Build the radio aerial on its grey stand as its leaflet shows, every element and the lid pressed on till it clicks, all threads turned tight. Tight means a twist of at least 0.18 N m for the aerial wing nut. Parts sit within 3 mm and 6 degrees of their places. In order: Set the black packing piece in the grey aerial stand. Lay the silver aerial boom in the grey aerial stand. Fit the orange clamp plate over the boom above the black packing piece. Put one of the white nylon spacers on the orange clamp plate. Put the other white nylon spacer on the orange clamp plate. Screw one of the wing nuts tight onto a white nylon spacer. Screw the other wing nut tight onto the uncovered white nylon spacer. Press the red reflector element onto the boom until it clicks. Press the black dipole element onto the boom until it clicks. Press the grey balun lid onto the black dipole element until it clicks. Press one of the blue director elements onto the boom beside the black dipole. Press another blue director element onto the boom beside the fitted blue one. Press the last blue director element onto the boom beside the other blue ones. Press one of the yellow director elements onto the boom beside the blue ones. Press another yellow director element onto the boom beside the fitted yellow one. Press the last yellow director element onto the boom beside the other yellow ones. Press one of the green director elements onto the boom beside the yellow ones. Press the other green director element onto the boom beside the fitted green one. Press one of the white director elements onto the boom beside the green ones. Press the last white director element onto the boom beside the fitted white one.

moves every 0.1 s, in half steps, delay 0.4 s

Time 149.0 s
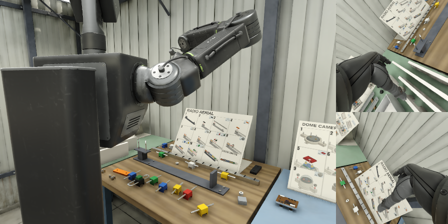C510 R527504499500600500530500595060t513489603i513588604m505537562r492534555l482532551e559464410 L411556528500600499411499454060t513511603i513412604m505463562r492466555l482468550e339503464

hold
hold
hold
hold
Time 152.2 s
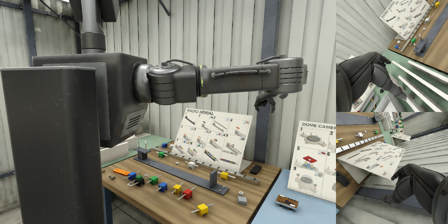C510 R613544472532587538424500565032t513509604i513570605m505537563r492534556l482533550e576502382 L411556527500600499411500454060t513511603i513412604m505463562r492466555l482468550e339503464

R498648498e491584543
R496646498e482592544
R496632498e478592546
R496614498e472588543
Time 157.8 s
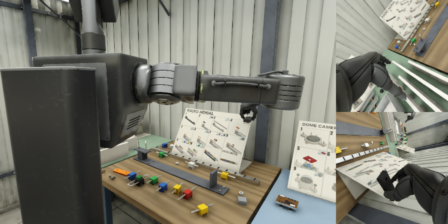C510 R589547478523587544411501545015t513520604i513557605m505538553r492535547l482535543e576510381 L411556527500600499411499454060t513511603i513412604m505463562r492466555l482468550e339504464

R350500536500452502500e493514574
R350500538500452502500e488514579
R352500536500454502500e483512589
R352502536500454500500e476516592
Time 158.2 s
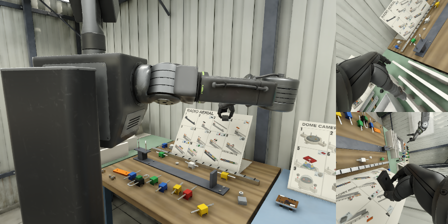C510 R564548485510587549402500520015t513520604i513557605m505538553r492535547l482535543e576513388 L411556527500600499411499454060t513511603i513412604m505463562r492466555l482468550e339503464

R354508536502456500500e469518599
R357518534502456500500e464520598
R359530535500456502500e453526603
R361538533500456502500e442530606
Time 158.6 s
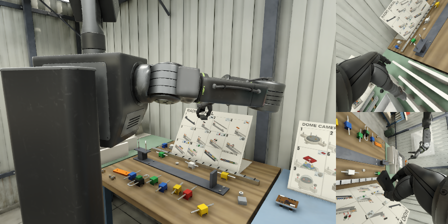C510 R538548492496587549400500492015t513520604i513557605m505538553r492535547l482535543e573515402 L411556528500600499411500454060t513511603i513412604m505463562r492466555l482468550e339503464

R361546533500456502500e433532602
R363552533502458500500e423532601
R365554534502458500500e413530598
R365554532502458500500e404524595
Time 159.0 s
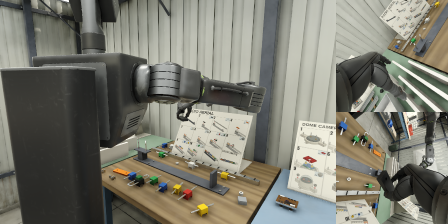C510 R513552498483587547406500466015t513520604i513557605m505538553r492535547l482535543e566519419 L411556528500600499411500454060t513511603i513412604m505463562r492466555l482468550e339503464

R369552532500460500500e394516592
R375548531502462500500e391502583
R392544527502468500500e394496571
R413540521502474500500e406490557
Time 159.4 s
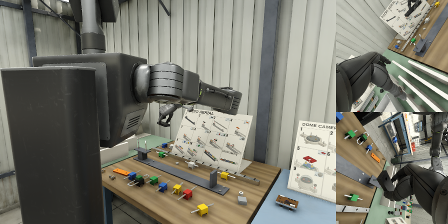C510 R488562505471587541418500443015t513520604i513557605m505538553r492535547l482535543e552524436 L411556528500600499411500454060t513511603i513412604m505463562r492466555l482468550e339503464

R444536511502482500500e431496538
R473532505
R492520499
hold
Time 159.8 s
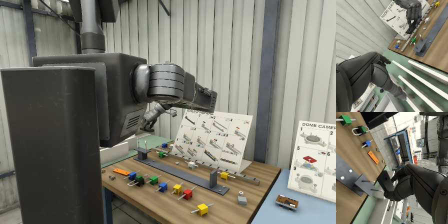C510 R468570510463587534432499427015t513520604i513557605m505538553r492535547l482535543e534524450 L410556528500600499411500454060t513511603i513412604m505463562r492466555l482468550e339503464

R502502498
hold
hold
hold
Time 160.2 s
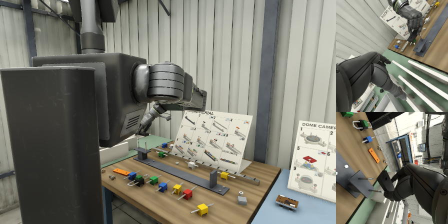C510 R464575511462586533435500424015t513520604i513557605m505538553r492535547l482535543e529524452 L411556528500600499411500454060t513511603i513412604m505463562r492466555l482468550e339503464

hold
hold
hold
R502498496
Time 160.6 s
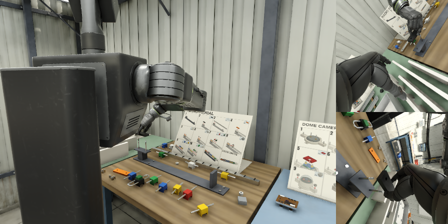C510 R464575511462586533435500424015t513520604i513557605m505538553r492535547l482535543e529525452 L410556528500600499411500454060t513511603i513412604m505463562r492466555l482468550e339503464

R505498495
hold
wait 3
R502510496
R502520496498498500500
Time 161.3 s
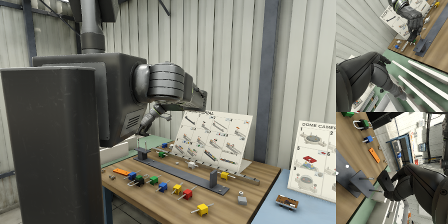C510 R465575511462586533435500424015t513520604i513557605m505538553r492535547l482535543e529525452 L410556528500600499411500454060t513511603i513412604m505463562r492466555l482468550e339503464

R502528496
R502528496
R502524496
R502518496
R502514496
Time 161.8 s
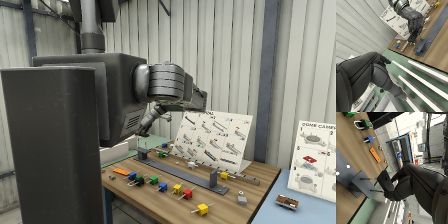C510 R465577511462587532435500424015t513520604i513557605m505538553r492535547l482535543e528526452 L411556528500600499411500454060t513511603i513412604m505463562r492466555l482468550e339503464

R500510496
R500506496
hold
hold
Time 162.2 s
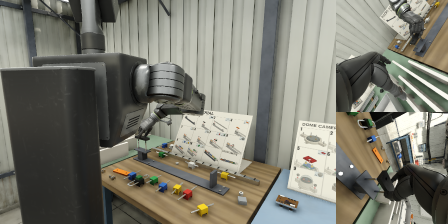C510 R465581511462587532435499424015t513520604i513557605m505538553r492535547l482535543e527528451 L411556528500600499411500454060t513511603i513412604m505463562r492466555l482468550e339503464

hold
R502512498
R502528498
R502542496
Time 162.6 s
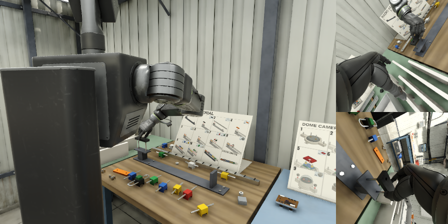C510 R465583511462587532435499424015t512520604i513557605m505538553r492535547l482535543e527529451 L410556528500600499411500454060t513511603i513412604m505463562r492466555l482468550e339503464

R500548496
R500550496
R502544496
R502534496
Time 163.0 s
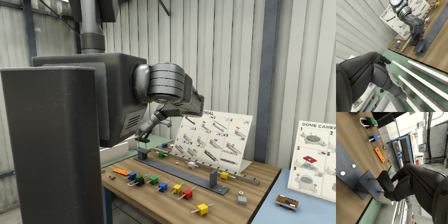C510 R465586511462587532435499424015t512520604i513557605m505538553r492535547l482535543e525531451 L410556528500600499411500454060t513511603i513412604m505463562r492466555l482468550e339503464

R502522496
R502512496
Re494496503
hold
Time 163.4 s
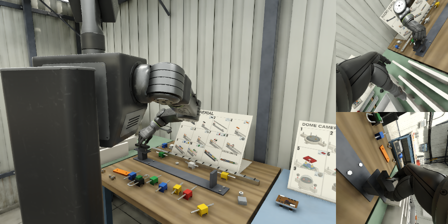C510 R465594511462587531435499424015t512520604i513557605m505538553r492535547l482535543e521535451 L411556528500600499411500454060t513511603i513412604m505463562r492466555l482468550e339503464

hold
hold
Rt502512497i502488497 Lt500497501i500503501
Rt501504499i501496499 Lt500492501i500508501
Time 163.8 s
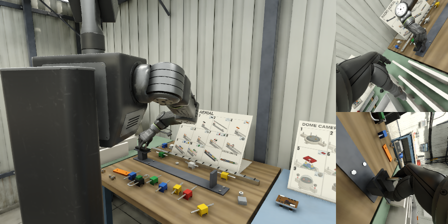C510 R465597511462587532435499424015t512520604i513557605m505538553r492535547l482535543e521535451 L410556528500600499411500454060t513511603i513412604m505463562r492466555l482468550e339503464

Rt500499500i500501500 Lt500489501i500512501
Rt500499500i500501500 Lt500488500i500511500
Rt500498500i500502500 Lt500489500i500506499
R500496496t500498500i500502500 Lt500488500i500506499
Rt500495500i500505500m500500501r500500501l500500501 Lt500493500i500509500
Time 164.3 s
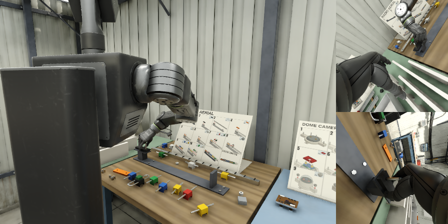C510 R465597511462587532435499424016t512519604i513558606m505538553r492535547l482535543e521535451 L410556528500600499411500454052t513506604i513418606m505463562r492466555l482468550e339503464

Rt500496500m500499505r500498503l500499503 Lt500495500i500504500
Rm500500505r500499505 Lt500497500i500504500
Rm500500505r500499503l500499505 Lt500497500i500502500
Rm500500505r500500502 Lt500496500i500507499
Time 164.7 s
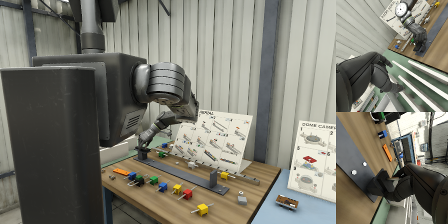C510 R465596511462587532435499424020t512517604i513561606m505538553r492535547l482535543e521535451 L411556528500600499411500454033t513491605i513429606m505463562r492466555l482468550e339503464

Rr500500502l501499503 Lt501483497i502519496m500500498r500500498l500500498
Lt500497500i500504500m501500500r499500500l500500499
Rm500500501 Lt499503500i499495501m500500501r500500501
Rr500500502l500500501 Lt499508501m500500501r500500501l500500501
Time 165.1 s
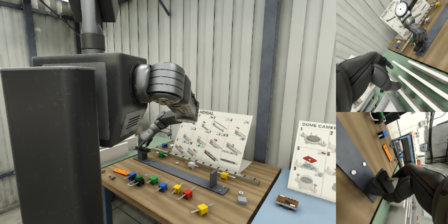C510 R465596511462587532435499424025t512514604i513565606m505537558r492534551l482533547e521535451 L411556528500600499411500454026t513487604i513434606m505463562r492466555l482468550e339503464

hold
R502494496
R502478496r500500501
R502458496
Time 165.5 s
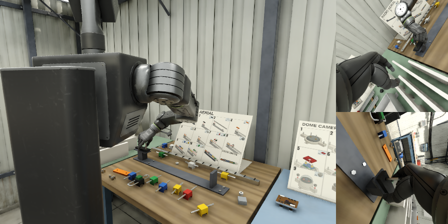C510 R465596511462587532435499424025t512514604i513565606m505537562r492534553l482533549e521535451 L411556528500600499411500454019t513483604i513439605m505464562r491466555l482468549e339503464

R500440496
R502432496500502500500
R513430490498512500500e547462496
R531434482495524495500e566462484
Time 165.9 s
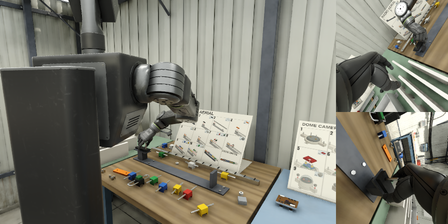C510 R465595511462587532435499424025t512514604i513565606m505537562r492534555l482533550e523534451 L410556528500600499411500454023t512486604i512436606m505463562r492466555l482468550e339503464

R554454470491540493500e589468467
R571476463487554490500e597474452
R584492458483564490500
R586496454481568492500
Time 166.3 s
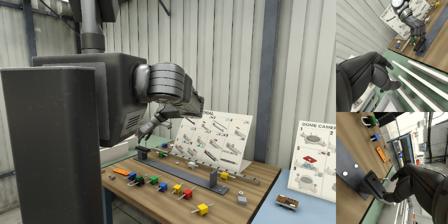C510 R466583510464587533432500426025t512514604i513565606m505537562r492534555l482533550e531528450 L410556528500600499411500454024t512486604i512436606m505463562r492466555l482468550e339503464

R586498454481570494500
R586498456481570494500
R588498457478570495500e566464436
R590498459478570497500e558462437
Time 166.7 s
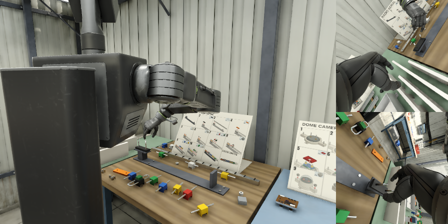C510 R479579504480592535412500452025t512514604i513565606m505537562r492534555l482533550e548523440 L411556528500600499411500454024t512486604i512436606m505463562r492466555l482468550e339503464

R590498459478570501500e552464436
R590498459477570503500
R590498459479570505500
R590498459479568507500
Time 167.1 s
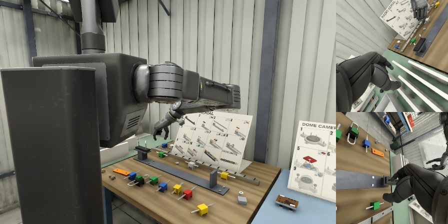C510 R494579497498596529400500492025t512514604i513565606m505537562r492534555l482533550e561517428 L411556528500600499411500454024t512486604i512436606m505463562r492466555l482468550e339504464

R590500457481568508500
R592498459481570510500
R592500459482570512500
R592502459484570514500e521488426
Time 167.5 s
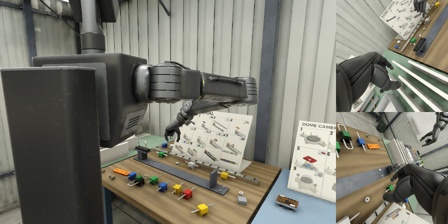C510 R510579490505599516406499534025t512514604i513565606m505537562r492534555l482533550e569512416 L411556528500600499411500454024t512486604i512436606m505463562r492466555l482468550e339503464

R592508457486570516500e517492426
R592514457488570517500e513496427
R594520457490570517500e509502429
R592528457492568517500e507502430 L502498498
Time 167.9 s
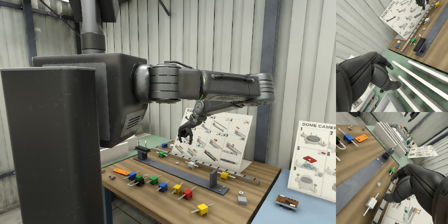C510 R526579482502600503428499569025t512514604i513565606m505537562r492534555l482533550e574510401 L411556527500600499411500454024t512486604i512436606m505463562r492466555l482468550e339503464

R594532455494570519500e504500438 L521498497500496500500
R592536455496570520500e499506439 L543500497500492500500
R594536455498570520500e499504443 L575498497500486500500
R595538453500570520500 L599498498500482500500
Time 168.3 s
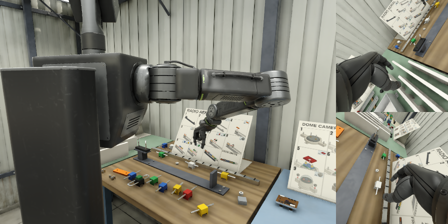C510 R542582475491600497463500593025t512514604i513565606m505537562r492534555l482533550e576510388 L411556527500600499411500454024t512486604i512436606m505463562r492466555l482468550e339503464

R595538453503568521500 L625502498502478500500
R593538453506568519500 L641508499502476500500
R588536455508568519500 L644528510502474498500e607496578
R584534456508566517500 L638552521502476498500
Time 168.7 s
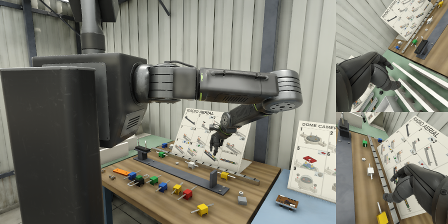C510 R557588468478598501504500600025t512514604i513565606m505537562r492534555l482533550e576510378 L419556527500600499414499449024t512486604i512436606m505463562r492466555l482468550e344502470

R573536461508556515500 L621580535502480498500
R556538469507546511500 L605600543502484498500
R533540480505528507500 L590614552502486498500
R513536492 L584618553502486498500
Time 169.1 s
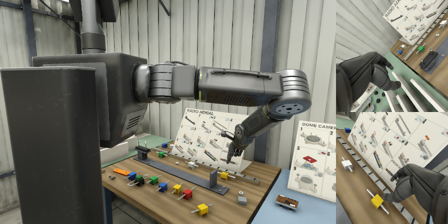C510 R573595460470594515543500590025t512514604i513565606m505537562r492534555l482533550e575511371 L443559528500600499422499437024t512486604i512436606m505463562r492466555l482468550e361502482

R500524498 L580618552502488500500e629572518
R498510500500502500500 L576614550502488500500e629572504
L563602542502490500500e616568492
L546588532502492498500e598564486
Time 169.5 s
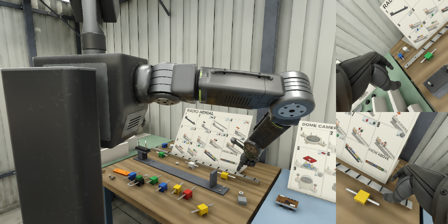C510 R583602456469591526564500577025t512514604i513565606m505537562r492534555l482533550e575513371 L462576536500600499429499430024t512486604i512436606m505463562r492466555l482468550e382511490

R496498498 L526568519
L509552509
L498530502
L496514500
